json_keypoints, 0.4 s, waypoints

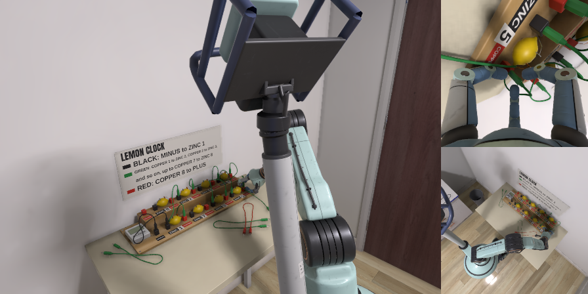R 558 -297 47, 76 15 -64, 62 15 77, 28, tips 0 -21 133, 19 11 132, -19 11 132. Base. Camera -300 563 697, 72 -60 -34, -65 -76 -4
{"arm": {"points": [466.8, -314.5, 123.6, 542.6, -300.5, 28.6, 572.4, -293.3, 65.6], "thumb": [0.0, -21.4, 133.0], "index": [19.2, 11.3, 132.3], "middle": [-19.4, 11.2, 132.5]}, "base": [0.0, 0.0, 0.000]}

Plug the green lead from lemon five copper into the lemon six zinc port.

{"arm": {"points": [460.0, -316.1, 130.6, 535.8, -302.0, 35.5, 565.7, -294.8, 72.6], "thumb": [0.0, -22.7, 133.2], "index": [19.2, 10.7, 133.1], "middle": [-19.4, 11.6, 133.3]}, "base": [0.1, 0.0, 0.000]}
